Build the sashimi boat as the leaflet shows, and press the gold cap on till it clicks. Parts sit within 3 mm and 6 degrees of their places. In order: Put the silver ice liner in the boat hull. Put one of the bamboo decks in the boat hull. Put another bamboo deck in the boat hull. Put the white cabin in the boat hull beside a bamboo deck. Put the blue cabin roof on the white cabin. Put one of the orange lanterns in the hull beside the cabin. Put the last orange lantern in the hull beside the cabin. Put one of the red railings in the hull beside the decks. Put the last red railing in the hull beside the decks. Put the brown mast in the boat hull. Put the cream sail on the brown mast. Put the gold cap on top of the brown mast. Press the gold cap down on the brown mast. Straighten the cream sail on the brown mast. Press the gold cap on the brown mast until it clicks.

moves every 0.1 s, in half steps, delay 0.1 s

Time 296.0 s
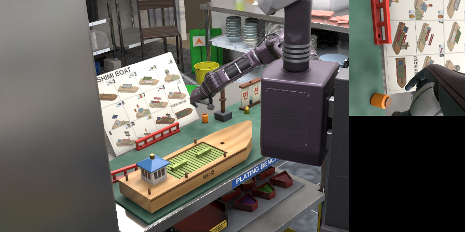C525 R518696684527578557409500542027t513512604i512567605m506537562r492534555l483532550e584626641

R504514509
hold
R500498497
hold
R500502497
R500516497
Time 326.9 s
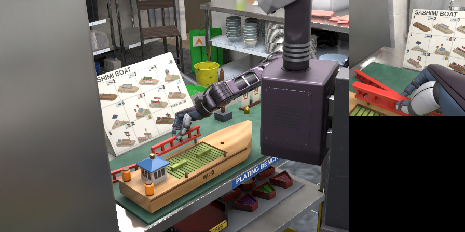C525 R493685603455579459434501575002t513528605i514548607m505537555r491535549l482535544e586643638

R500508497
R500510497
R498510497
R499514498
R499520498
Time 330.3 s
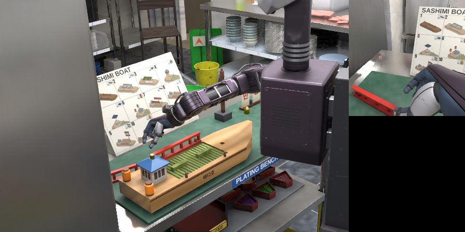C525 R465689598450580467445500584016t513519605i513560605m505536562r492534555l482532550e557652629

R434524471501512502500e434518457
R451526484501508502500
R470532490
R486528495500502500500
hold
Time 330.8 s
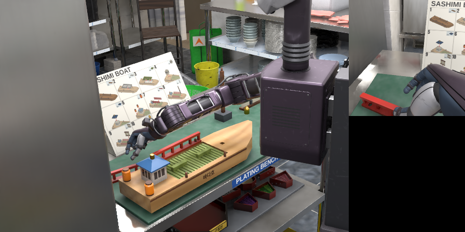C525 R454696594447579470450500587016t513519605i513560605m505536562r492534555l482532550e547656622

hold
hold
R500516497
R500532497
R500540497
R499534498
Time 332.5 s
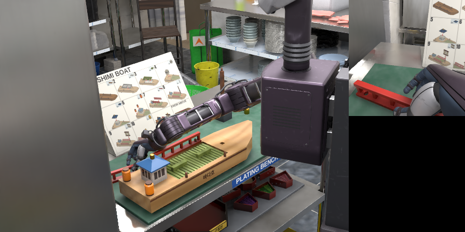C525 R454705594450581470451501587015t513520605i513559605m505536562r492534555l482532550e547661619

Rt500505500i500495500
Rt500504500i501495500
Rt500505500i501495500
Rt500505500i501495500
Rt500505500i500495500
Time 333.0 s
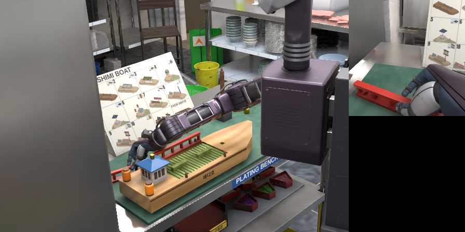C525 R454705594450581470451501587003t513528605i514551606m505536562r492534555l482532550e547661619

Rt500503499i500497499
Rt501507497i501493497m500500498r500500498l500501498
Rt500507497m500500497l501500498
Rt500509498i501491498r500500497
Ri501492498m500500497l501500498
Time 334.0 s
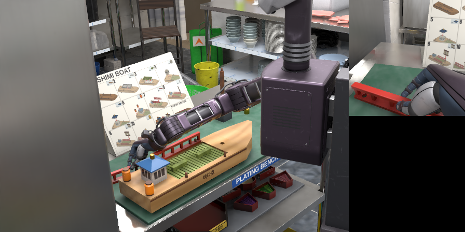C525 R454705594450581470451501587001t513529605i513549606m505537557r492534551l482533546e547661619

R500432497e499470518
R502412496e498462521
R500398497e494454522
R500398497e491452519
R500408497
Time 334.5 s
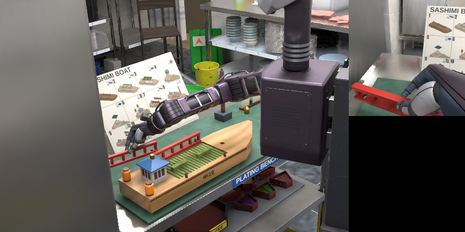C525 R454685594447580471451500587001t513529605i513549606m505537556r492535550l482533545e546651623

R500426497
R500454497
hold
hold
hold
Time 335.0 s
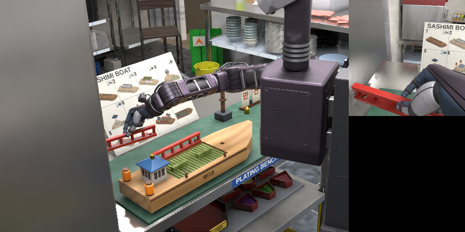C525 R454675594447580471451500587001t513529605i513549606m505537556r492535550l482533545e544646625

hold
hold
B499498500
B496492500
B491483500
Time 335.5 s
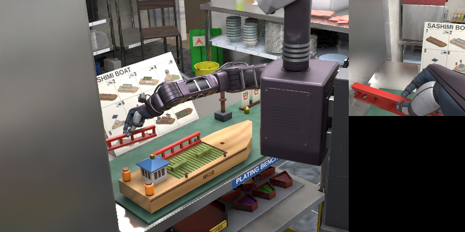C525 R454675594447580471451500587001t513529605i513549606m505537556r492535550l482533545e545647625

B485474500
B480465500
B475457500
B472450500
B469445500
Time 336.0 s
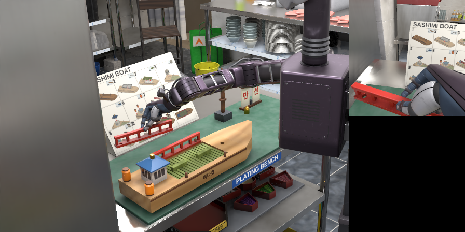C525 R470675604447580471451500587001t513529605i513549606m505537556r492535550l482533545e558647634

B467441499
B465438499
B465437500
B465436500
B465438500
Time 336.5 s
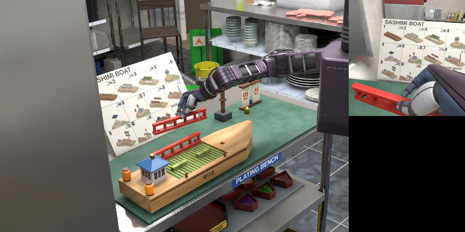C525 R500675624447580471451500587001t513529605i513549606m505537556r492535550l482533545e588647653

B466441500
B469446500
B473451499
B477457500
B481465500
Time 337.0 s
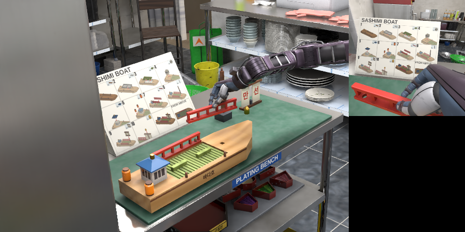C525 R530675643447580471451500587001t513529605i513549606m505537556r492535550l482533545e620647673

B485475500
B490484500
B496492500
hold
hold
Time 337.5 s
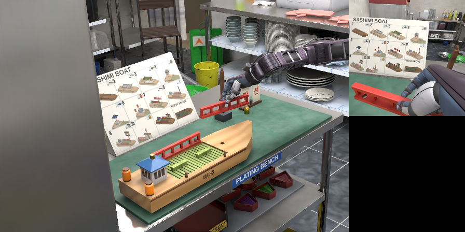C525 R537675647447580471451499587001t513529605i513549606m505537556r492535550l482533545e627647678

hold
hold
hold
hold
hold
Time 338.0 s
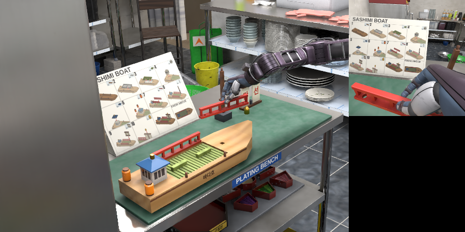C525 R537675648447580471451500587001t513529605i513549606m505537556r492535550l482533545e627647678

R495500476
R488500454500498500500e470490483
R480502425500496500500e451474474
R473502410500494500500e437456465
R470504395500492497500e428448453
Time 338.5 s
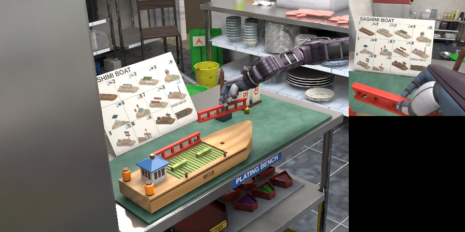C525 R534676638448580470450500587001t513529605i513549606m505537556r492535550l482533545e622645675

R469502391500492497500e426440443
R470502388502492499500e431456434
R468502389500492500500e438478426
R470504388499490498500e445496422
R470504388499490498500e451506417
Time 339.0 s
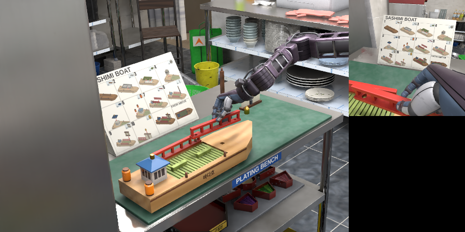C525 R526677612451580467444500583001t513529605i513549606m505537556r492535550l482533545e605634661

R468502387500490500500
R468502389500492500500
R471504397500492500500
R475504409500494500500
R482510429500494500500
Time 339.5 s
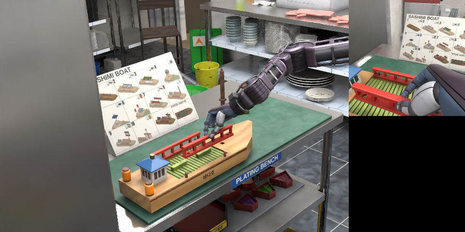C525 R518678586454581463438501579001t513529605i513549606m505537556r492535550l482533545e595637640

R488520450
R493526473500498500500
R499528488
R503518498t502508498m500501499r500501499l500501499
hold
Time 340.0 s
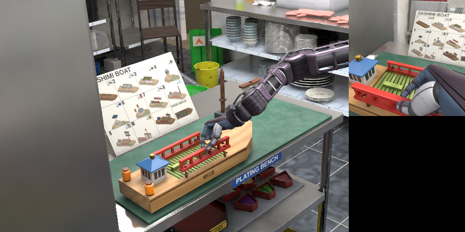C525 R516684577455581462436501577002t513529605i513549606m505537555r492535549l482533545e593641628

R501500502
hold
hold
R503500500501496502500
R503502500501494502500
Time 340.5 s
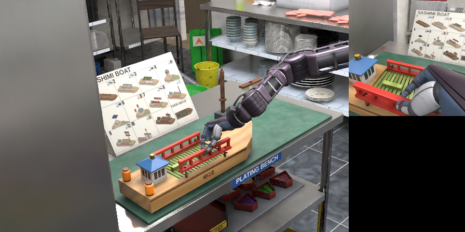C525 R516684578455581462436501577002t513529605i513549606m505538555r492536549l482534544e593641628

R503504500501494502500e505514506
R503504498e506520501
R502506499e503516498
R502508499
R502510499
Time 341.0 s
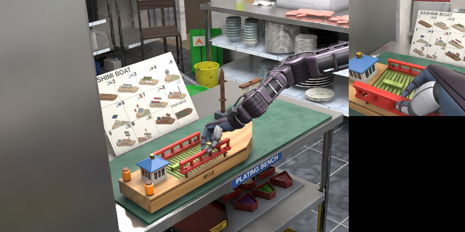C525 R516685578456581461434500575002t513529605i513549606m505538555r492536549l482534544e594644629

R502512499
R502516499
R502520499
R502518499
R502514499
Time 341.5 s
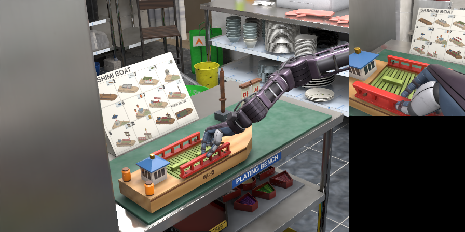C525 R516689578456581461434500575002t513529605i513549606m505538555r492536549l482534544e595646628

hold
R502502499
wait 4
R501500502
hold
hold
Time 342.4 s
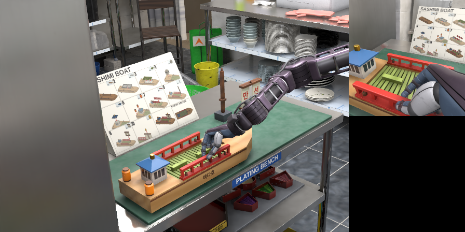C525 R516690578456581461434500575002t514529605i513549606m505538555r492536549l482534544e595647628

hold
Rt500504499i501496499
Rt500501500i500499500
Rt500498500i500502500
Rt500496500i499504500
Rt500490499i499511499m500500502r500500501l500500501
Rt499485499i499515499m500501503l500500502
Rt499489499m500499505r500497503l500500503
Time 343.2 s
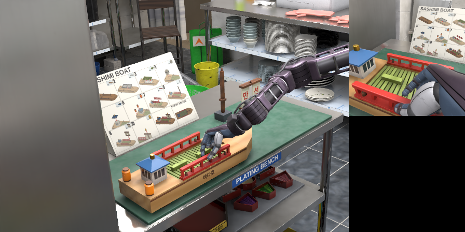C525 R516691578456581461434500575016t513520605i513559605m506538556r492535549l482534545e595647629

Ri500506500r500498503l500500502
Rt500499500m500499504r500498503
Rr500500502l500500501
Rm500500502r500500502l500500501
Rl500500501
R502488499r500501502l501499502
R503470500l501499502
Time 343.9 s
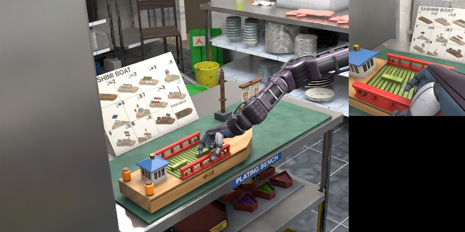C525 R516690578456581461434500575024t513514604i513565605m505537562r492533554l482534548e595647628

R515460517l500500501
R536470543l500500501e508480564
R557486567
R571496582502500499500
R574500587
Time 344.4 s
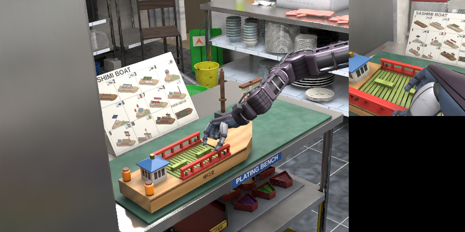C525 R522684585456581461434500575024t513514604i513565605m505537562r492534555l482533550e597644639

R573502588e552500601
R571502589e552478598
R568502592e556468593
R565502594e564470590
R560504595e575484584
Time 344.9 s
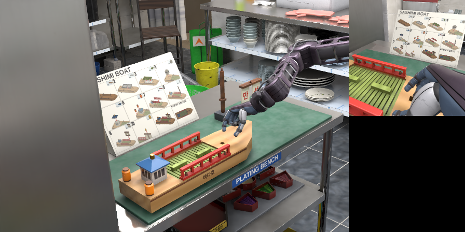C525 R540684609456581462434500575024t513514604i513565605m505537562r492534555l482533550e612640667

R557502597e581484579
R554502597e586482573
R551500599502498499500e594486567
R548500599e600494558
R543500602e598488549
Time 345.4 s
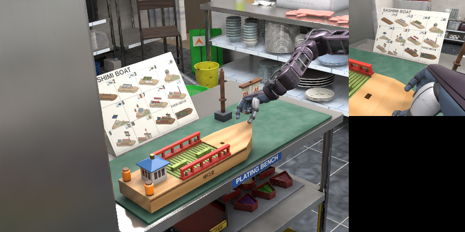C525 R554685633456581462434500575024t513514604i513565605m505537562r492534555l482533550e634637685

R537500604
R527500607
R516500610
R505500611
R495500611502500499500e541474512
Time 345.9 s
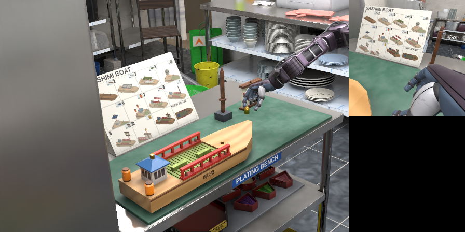C525 R561685657457582461433500575024t513514604i513565605m505537562r492534555l482533550e651634691

R485500611e516476505
R474500606e497472502
R464502603e479478498
R460502601
R459504593
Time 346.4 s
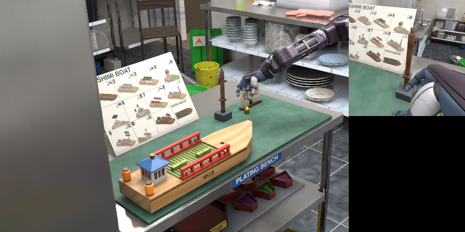C525 R556686683457582461433500574024t513514604i513565605m505537562r492534555l482533550e654628693

R461508576
R464514552
R466520528
R476518511
R488510501
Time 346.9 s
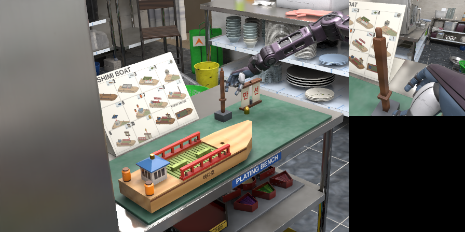C525 R546689700457582462433500574024t513514604i513565605m505537562r492534555l482533550e640626689

hold
hold
hold
R500500497
R494502492
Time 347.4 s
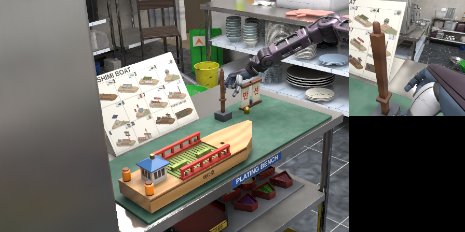C525 R545690701457582462433500574024t513514604i513565605m505537562r492534555l482533550e640627689

R483508480
R474510472
R473512470
R478510477
R484508482
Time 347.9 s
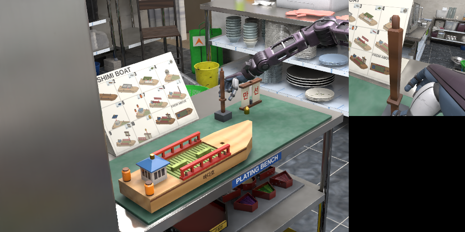C525 R540693696457582462433500574024t513514604i513565605m505537562r492534555l482533550e635629687

R489504486
hold
hold
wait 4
R502496496
hold
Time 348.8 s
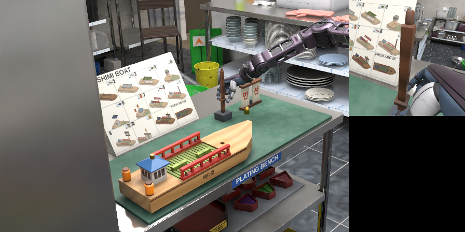C525 R539694695457582462433500574024t513514604i513565605m505537562r492534555l482533550e634630686

hold
hold
Rt500505500i500495500
hold
Rt500505500i500495500
Rt500504500i500495500
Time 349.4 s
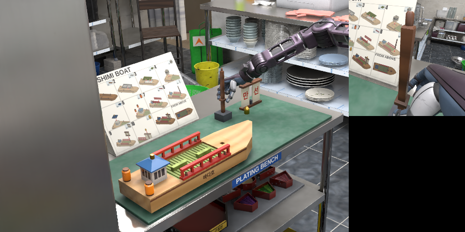C525 R539693694457582462433500574020t513517604i513561605m505537562r492534555l482533550e634630686

Rt500504500i500495500
Rt500504500i500495500
Rt500504500i500495500
Rt500504500i500495500
Rt499500500i500499500
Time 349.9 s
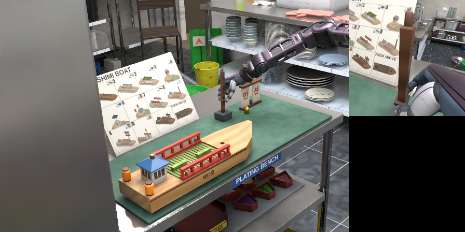C525 R539693694457582462433500574011t513522605i513555606m506537562r492534555l482533550e634630686

Rt500505499i501495499m500500499r500500499l500500499
Rt500506498i501494498m500500497r500500497l500500498
Rt501508498i501493498
Rm500500497l501500498
Rm500500497r500500498l501500498
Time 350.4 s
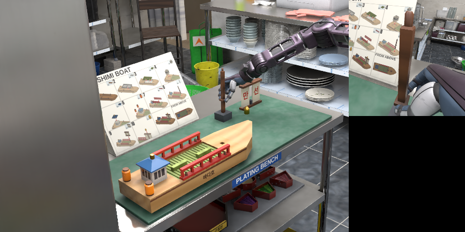C525 R539693694457582462433500574010t513523604i513554605m506537559r492534553l482533548e634630686

Rr500500498
Rm500500498l500500498
R500486497e496486501
R500466497m500500499r499501499l500501499
R501438494
R501416492
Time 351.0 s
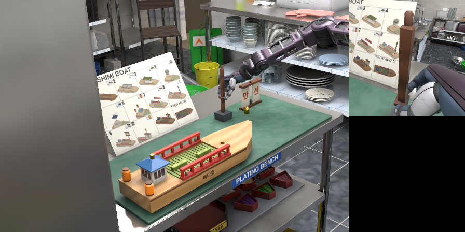C525 R539690695457582462433500575010t513523604i513554605m506537556r492534550l482533546e634628686

R499410471
R496424441
R494454408e499472498
R491486390
R489502381499500498500
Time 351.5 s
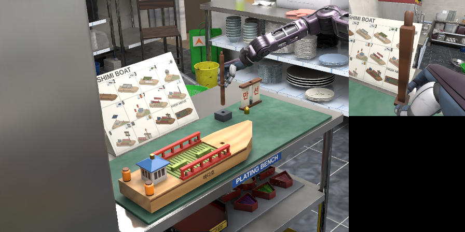C525 R538673682457582462433500575010t513523604i513554605m506537556r491535550l482534545e637619688

R489506381
R489496381e464506482
R491490380e458500476
R491486380500502500500e451500471
R490484383e447496465
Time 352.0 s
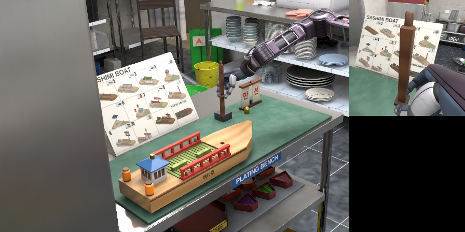C525 R535673654458582462434500575010t513523604i513554605m506537556r491535550l482534545e629620684

R490486383
R491492380
R490494386e439504448
R493496393499500498500e444500444
R493502410e452502451
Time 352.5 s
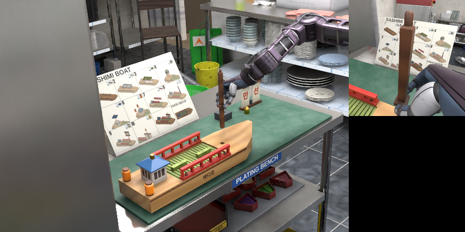C525 R533671627457582462435501576010t513523604i513554605m506537556r491535550l482534545e615620673

R496514434e465514459
R496520458e475516473
R500532480e488522484
R500522493
hold
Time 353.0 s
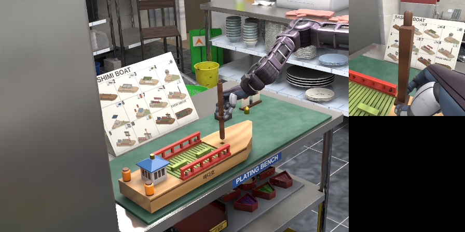C525 R531675615458582462435501576010t513523604i513554605m506537556r491535550l482534545e607623665

hold
hold
R502502499501502502500
R502504499
R502506499
R500506497501500502500
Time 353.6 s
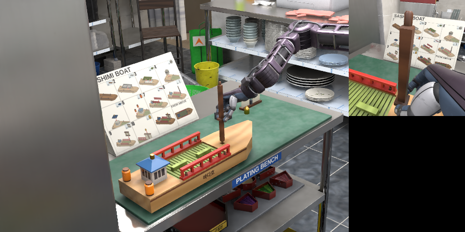C525 R531677615457582463435501576010t513523604i513554605m506537556r491535550l482534545e607624664

R500506497
R500508497
R502510499
R503512498
R503516498
